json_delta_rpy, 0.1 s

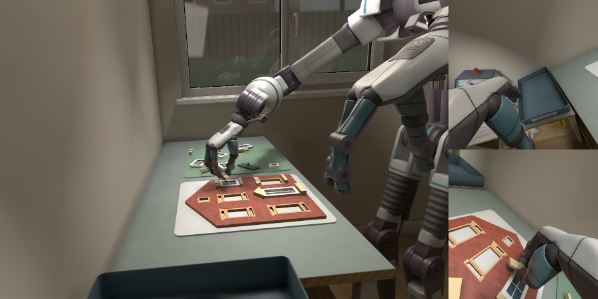R 699 -160 72, 2 1 -100, 100 4 2, 11, tips 22 42 153, 29 72 155, 6 74 154. L 672 483 282, 0 0 -100, -100 0 0, 119, tips 21 13 152, 30 -130 154, 6 -130 154. Base. Camera 977 781 418, -28 -92 -26, -95 30 -5

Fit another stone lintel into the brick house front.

{"right": {"position": {"x": 8.4, "y": 18.4, "z": -1.8}, "rotation": {"roll": 0.2, "pitch": -0.2, "yaw": -4.3}, "grip": 0.00}}
